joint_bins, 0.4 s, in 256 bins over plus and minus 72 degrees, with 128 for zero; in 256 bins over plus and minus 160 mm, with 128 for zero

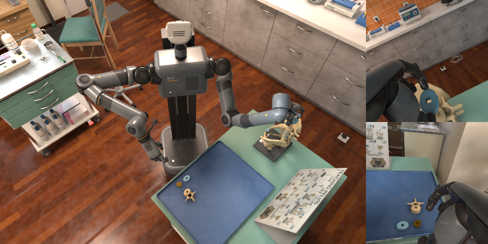R joints 44 96 -51 141 71 -38 69, 484 -146 225, -12 44 -89, 99 15 -6, 28, tips 17 16 108, 27 77 109, 6 43 74, -13 40 67. L joints 45 7 39 103 -66 -116 64, 424 533 311, 22 15 -96, 60 -80 1, 25, tips 18 -18 108, 27 -75 109, 6 -45 63, -14 -43 56. Torso joints 663. Base. Camera 1100 -79 1389, -57 4 -82, 11 99 -3

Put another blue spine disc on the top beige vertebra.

128 128 128 128 128 128 128 73 128 128 128 128 128 128 128 128 128 128 128 128 134 126 134 122 119 128 132 27 128 128 128 128 128 128 128 128 128 128 128 128 128 128 128 128
